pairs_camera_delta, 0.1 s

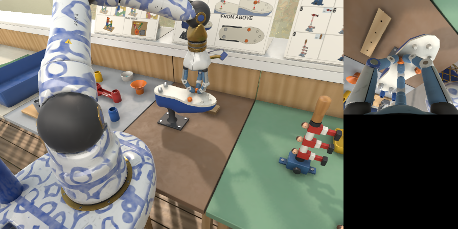R 90 -93 798, 6 78 62, -39 59 -70, 11, tips 0 -14 146, 12 6 147, -11 7 147. Base. Camera 589, -7 -79 -61

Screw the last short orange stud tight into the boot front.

position x=+0 y=-1 z=-1 rotation rx=+0.0 ry=-0.5 rz=-0.6 grip=+1 thumb thumb_x=+0 thumb_y=-1 thumb_z=+0 index index_x=+1 index_y=+0 index_z=+0 middle middle_x=-1 middle_y=+0 middle_z=+0 | base forward=+0 left=+0 turn_left=+0.0
